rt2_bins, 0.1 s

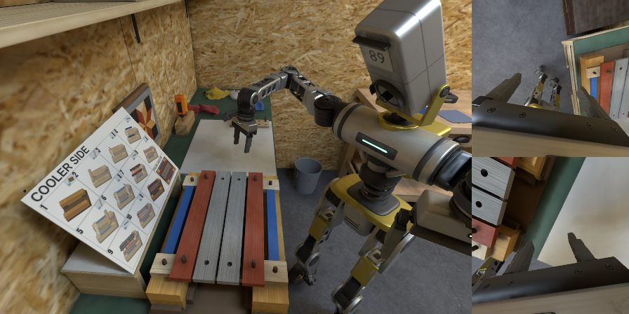R 284 -424 182, 14 1 -99, 4 -100 0, 67. L 387 264 389, 0 0 -100, 46 -89 0, 110. Base. Camera 729 268 737, -41 -69 -60, -85 52 -1

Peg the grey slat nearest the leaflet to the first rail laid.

0 117 112 126 127 125 114 99 128 128 128 128 128 128 0 128 128 128
